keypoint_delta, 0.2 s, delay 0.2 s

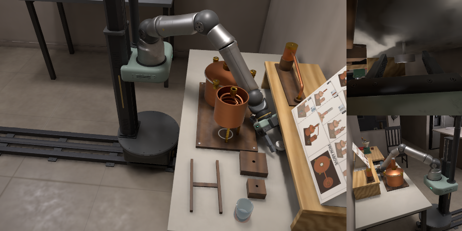R 441 861 788, 44 55 -71, 85 0 53, 74. Base. Camera 1596, 1 67 75, 100 -1 0

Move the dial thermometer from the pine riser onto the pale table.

R502499500518501512480501489 B500500500
